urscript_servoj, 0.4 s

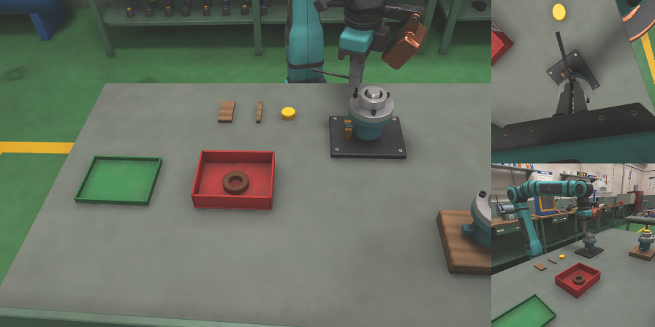R joints -16 -18 112 0 86 -56, 459 114 143, 0 1 -100, -95 31 0, 4. Camera 1178 55 662, -67 -16 -73, -16 98 -7
servoj([-0.2758, -0.3096, 1.9499, 0.0072, 1.4979, -0.9784])
rq_move(245)

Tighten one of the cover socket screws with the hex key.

servoj([-0.2769, -0.3020, 1.9455, 0.0063, 1.4998, -1.9772])
rq_move(254)
